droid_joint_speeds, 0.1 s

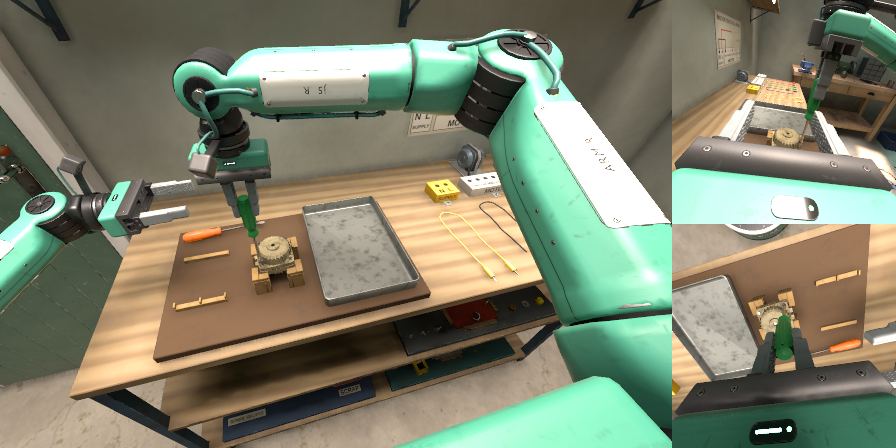R joints 110 13 -95 92 -72 89 -98, 548 36 265, 1 0 -100, 8 100 0, 21. L joints 52 48 -47 93 148 -58 104, 618 152 258, 0 -100 2, -100 0 0, 75. Torso joints 586. Base. Camera 136 -20 582, 71 -19 -68, -26 -97 0

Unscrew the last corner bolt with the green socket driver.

[-0.19, 0.03, 0.22, 0.02, -0.17, 0.16, -2.06, 1.00, 0.00, 0.00, 0.00, -0.01, 0.00, 0.00, 0.00, 0.32, 0.002, 0.000, 0.000, 0.00]
